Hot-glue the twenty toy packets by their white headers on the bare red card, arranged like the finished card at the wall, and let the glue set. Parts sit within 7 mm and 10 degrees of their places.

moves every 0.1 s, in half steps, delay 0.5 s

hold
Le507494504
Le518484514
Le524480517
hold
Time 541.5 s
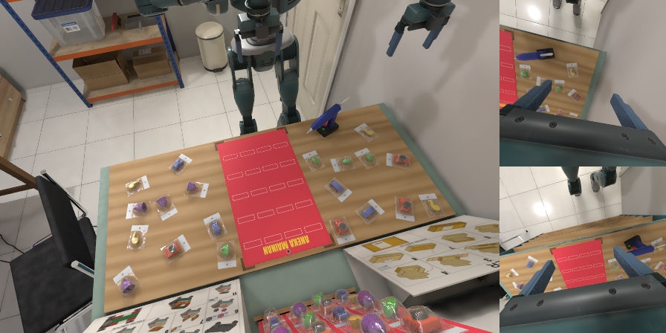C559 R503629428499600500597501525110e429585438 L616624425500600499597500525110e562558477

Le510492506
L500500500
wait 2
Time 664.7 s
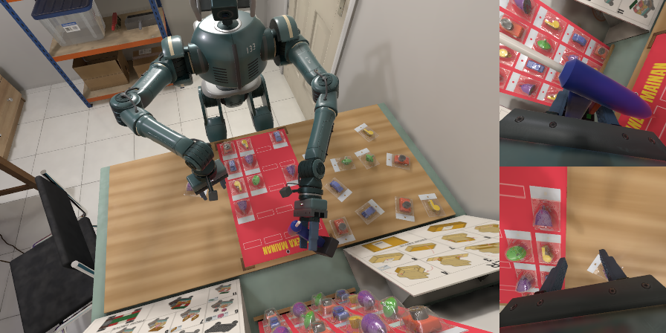C559 R460691341500600500419500441061e400638387 L532674290489530405472591532044e557652415

R506492517479456443500
R509492522484466450500
R508494519490478467500
R505498511496488482500
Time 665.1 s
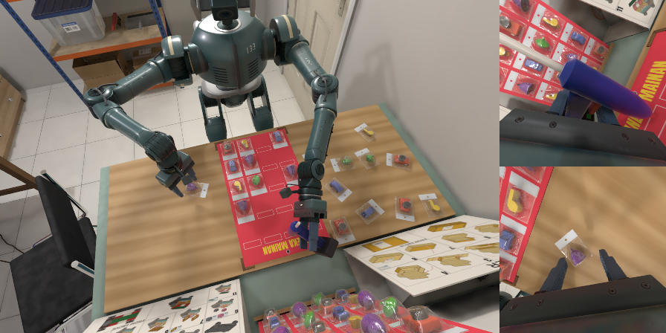C559 R438691346511599494449500414061e375642399 L532675290489530405472591531044e557652415

hold
hold
hold
hold
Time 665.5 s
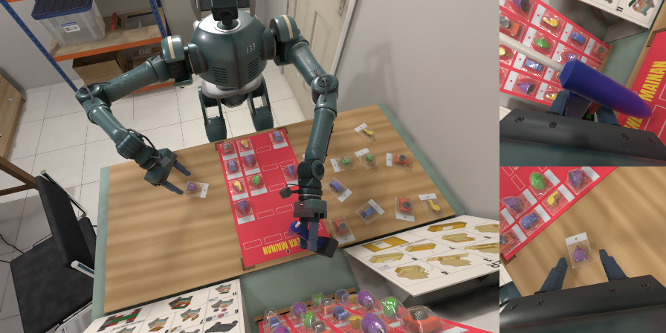C559 R438690349551585489480500402061e361650412 L532675291489530405472591531044e558652415

hold
R500504500 L500498500500500500490
R502510500502500501500
R502524501 L500498500500500500490
R500538502 L502500501500500500490
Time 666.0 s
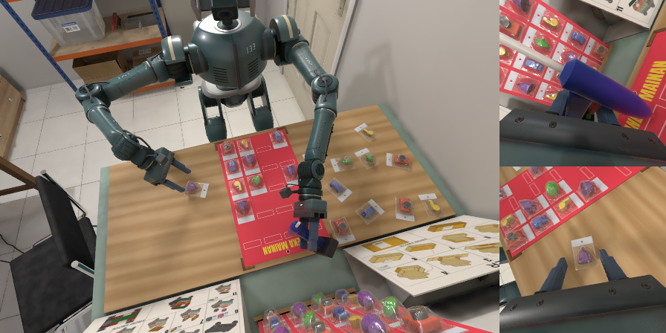C559 R439690350558581491485499401061e359652414 L532675290489530405472591531044e557652415

R500546500 L511500504500500500490
R500544500500500500496 L522500505500500500490
R500532500 L524498507500500500490
R500518500 L518498506
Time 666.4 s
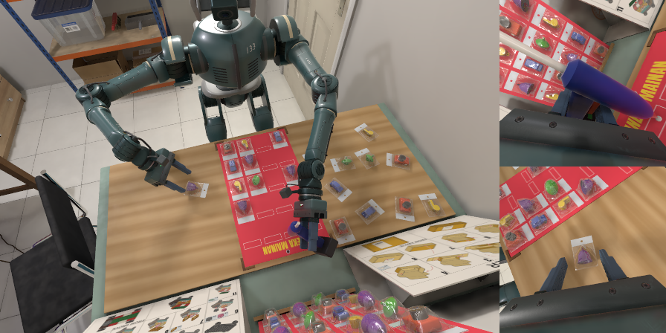C559 R439692350558581491485500401061e359652414 L532675290489530405472591531038e557652415

L509498504
R500502500
L500498500
hold
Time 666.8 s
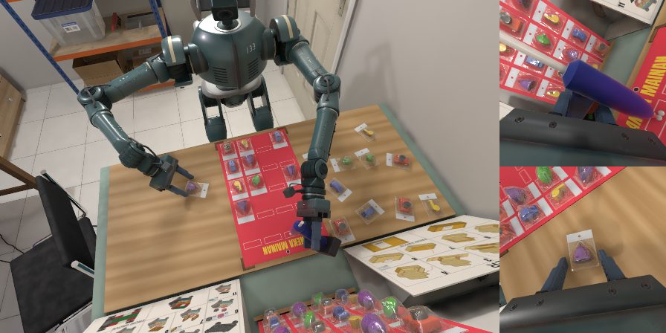C559 R439701351558581492485501401057e359654413 L535675291489530405472591532038e559652415

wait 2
R500500500500500500497 L500488500500500500508
L500476500
L500456500500500500508
R500500500498500500497 L500446500500500500508
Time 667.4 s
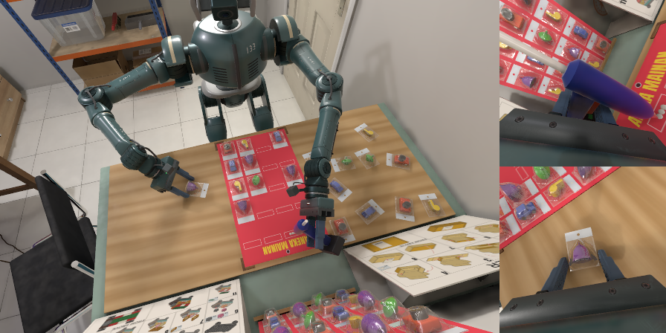C559 R439703350558581492485501401057e359655413 L537675292489530405472591532038e561652416

L500456500
R498500500500500500497 L500474500500500498508
L500488500
L500494500500500500508
R500500500500500500497
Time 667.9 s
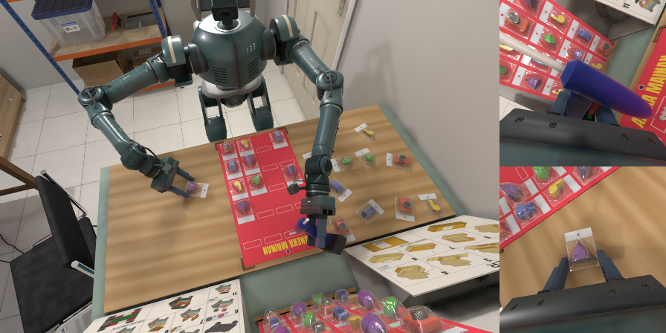C559 R439703350558581492485501401054e359655413 L537670292489530405472591532041e561649416

R500498500
R500490502 L505500503
R500478502e498488500 L513500505
R500458500 L533498509
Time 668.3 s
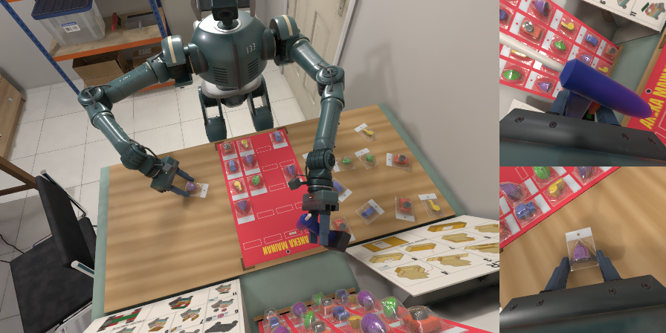C559 R439703350558581491485500401050e359655413 L537664292489530405473591531043e561645416

R504444499500502500497 L550498513
R516452496500504500500 L561500517
R531470491500510500500 L561498515
R556488483500518500500 L543498510
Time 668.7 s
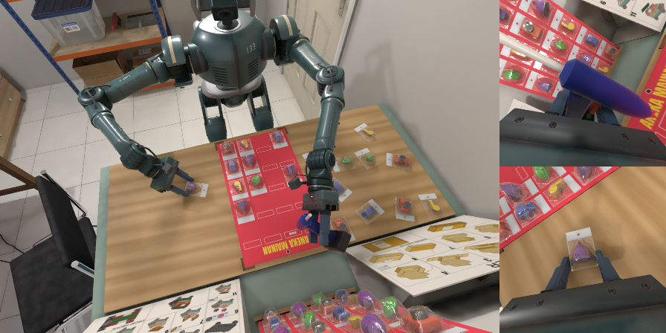C559 R439702350558581491485500401048e359655414 L537664292489530405473591532044e561645417

R579496476500528500500 L524500507
R594500470500534500500e552480449 L511500504
R599500467500536500500
R597498467500536500500
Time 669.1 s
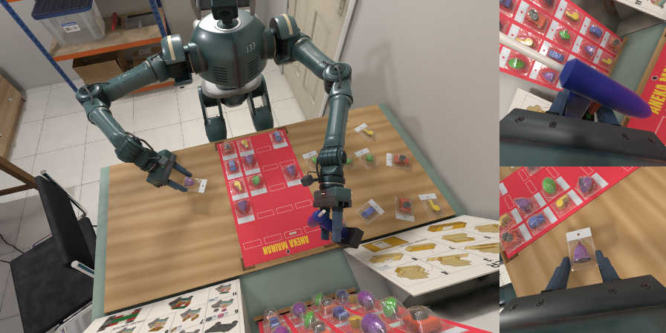C559 R440692350558581490483500401047e360652413 L547664294489530405473591532044e568645420

R598498469500538498500
R594500472500538498500
R592500472500538500500
R588498473500538500500
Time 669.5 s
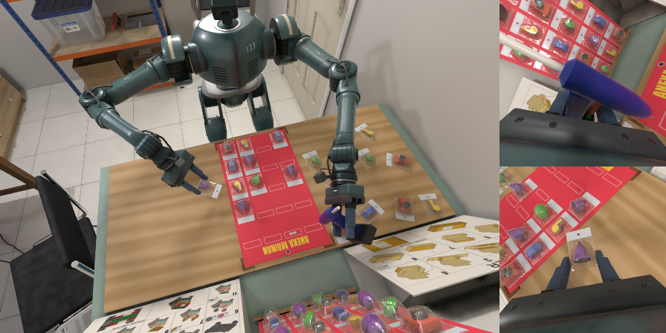C559 R456691345555581480465500406047e368649404 L553664296489530405473591532044e572645422

R587498476500538500500
R583500479500538500500
R584500482500538500500
R583500485500538500500
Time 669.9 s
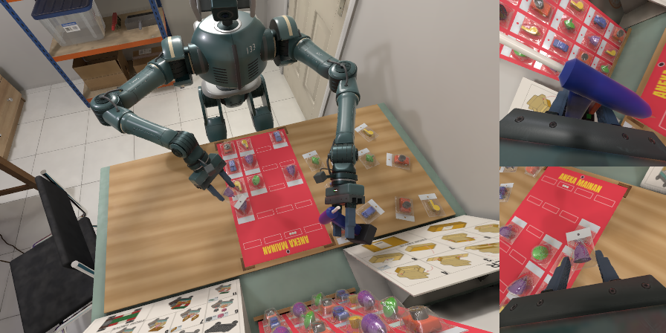C559 R477691338547581466441500419047e384645393 L553664296489530405473591532044e572645422

R579500486500538500500
R573500489500536500500
R566500493500532500500
R550500495498524500500
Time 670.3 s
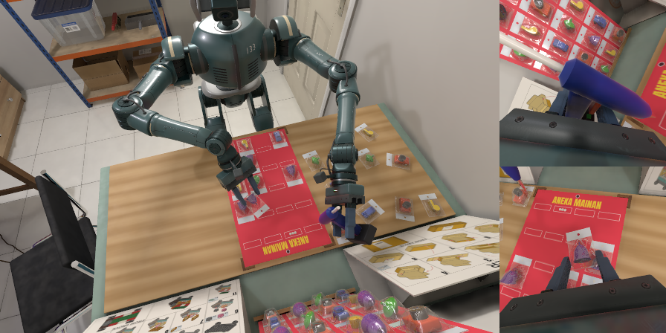C559 R496690333536581454421499438047e406641385 L553664296489530405473591532044e572645422

R530500497498514499500
R514500499500508498500
hold
hold
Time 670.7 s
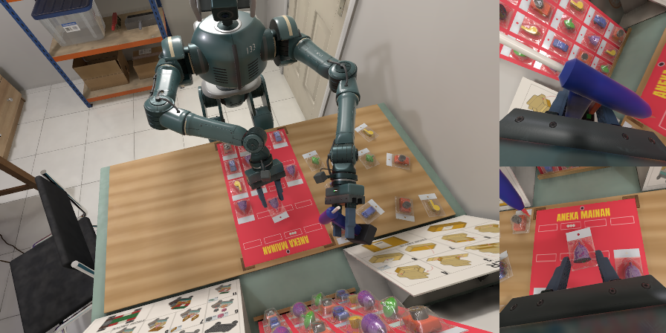C559 R514690330521581446407499463047e431640385 L553664296489530405473591532044e572645422

hold
hold
R503498493
R505502487
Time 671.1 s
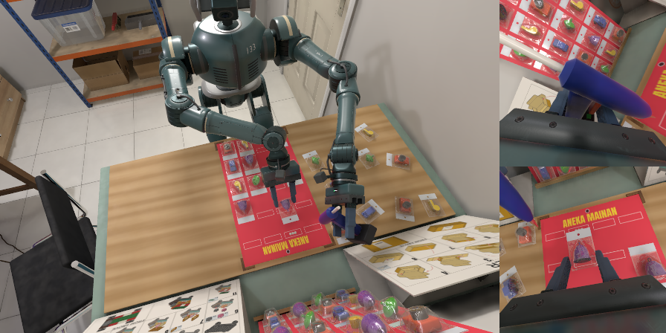C559 R521690329514581443403500475047e443641387 L553664296489530405473591532044e572646422

R510512473
R514522464500502500500
R512534471
R507542484
R501540494
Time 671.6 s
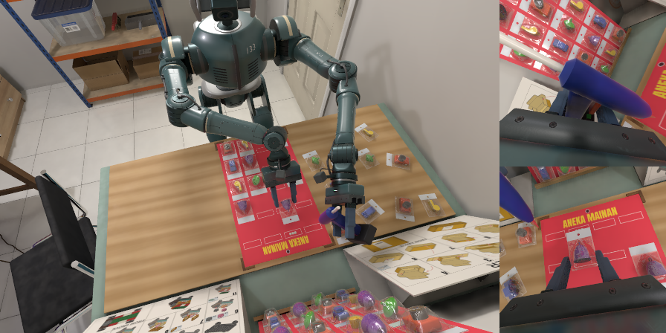C559 R521690328514581443403500475047e443641387 L553664296489530405473591532044e572646422

R500530498
R500518498
hold
hold
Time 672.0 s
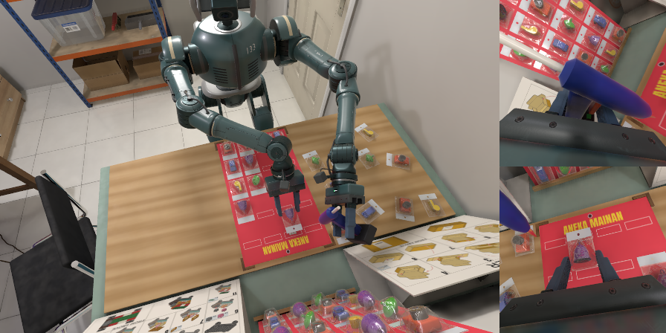C559 R524695322514581443403500476047e450646389 L553664296489530405473591532044e572646422

R499500502500500500509
hold
R500500500
hold
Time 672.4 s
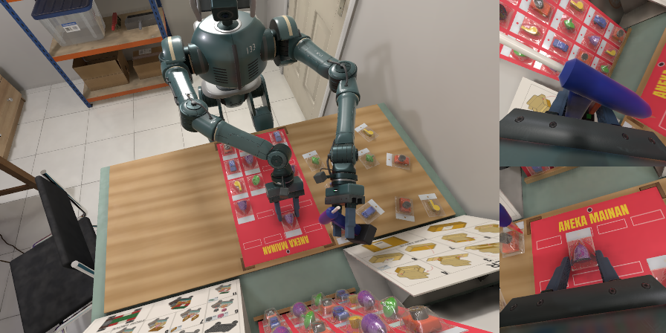C559 R524701321514581443403500476047e451650389 L553664296489530405473591532044e572646422

hold
hold
R500490500
R500478500
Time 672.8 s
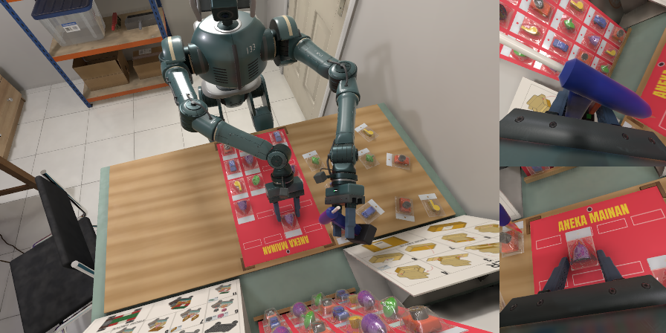C559 R524702321514581443403500476056e450650389 L553664296489530405473591532044e572646422

R500458500
R496444501
R488452501500494500500 L496498501
R477470499500488500510 L488500503500502502500
R458486495500478500500 L466502506502506508500
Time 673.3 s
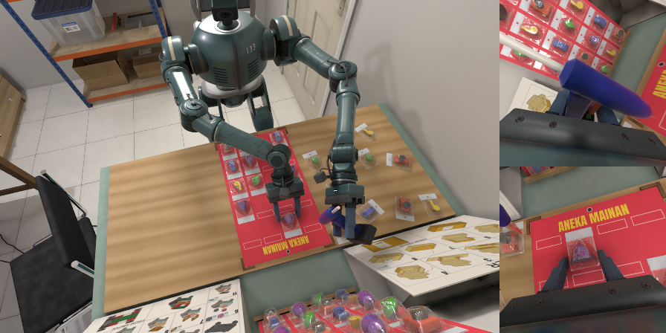C559 R524701321514581443403500476056e451649389 L553664296489530405473591532044e572646422

R439490496500468498500e400486476 L448504508503510514500e498496499
R424492499500462498500 L427504513506512519500
R417492503500460500500 L415504516507514521500
R415494505500458500500 L410508519509516521500
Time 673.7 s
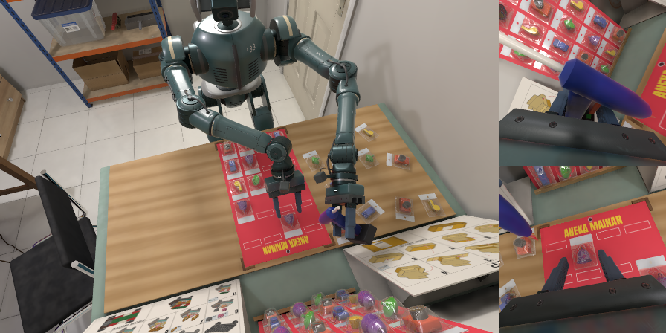C559 R523691321515581443403500474056e449644388 L553664296489530405473591532044e572645422

R414492508500458500500 L410508521509516521500
R411492513500458500500 L411504523509516521500
R409492513500458500500 L411504525511516522500
R407492515500458500500 L412506527513516522500
